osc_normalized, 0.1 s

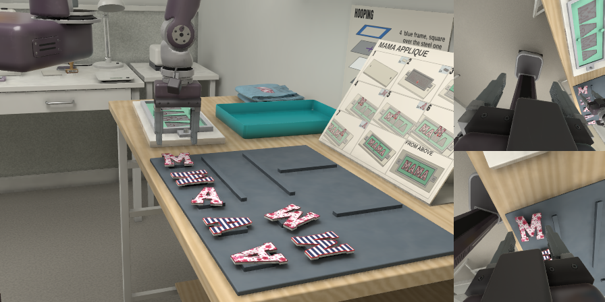R 171 -371 66, 0 1 -100, 50 -87 -1, 65. L 348 41 328, 0 0 -100, 0 -100 0, 94. Base. Camera -786 -782 386, 91 28 -32, 31 -95 3

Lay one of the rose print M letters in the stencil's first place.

[0.000, 0.000, 0.000, 0.000, 0.000, 0.000, -0.37, 0.000, 0.000, 0.000, 0.000, 0.000, 0.000, -1.00, 0.000, 0.000, 0.000]
